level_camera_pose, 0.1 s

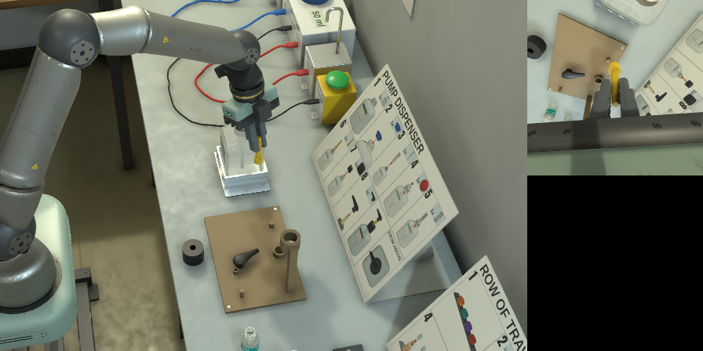R 24 1327 1242, 17 97 -19, 73 0 68, 11. Base. Camera 1529, 2 75 66, 100 -3 0
R506832561517597481573500568011 B500500500

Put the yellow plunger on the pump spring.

R503827571517597481573500568000
